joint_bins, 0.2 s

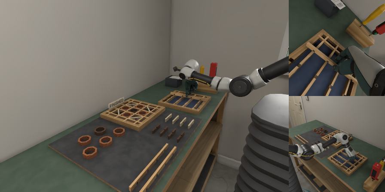R joints 44 -6 55 -30 -89 74, 614 -239 44, 0 18 -98, 32 -93 -17, 3, tips 15 39 125, 20 58 126, 3 56 126, -10 40 66, -21 39 59. Torso joints 396. Base. Camera 25 722 469, 68 -64 -36, -69 -72 -2

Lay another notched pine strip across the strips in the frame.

129 128 125 127 130 129 0 128 128 128 128 128 128 128 128 128 128 128 128 128 128 128 128 128 128 128
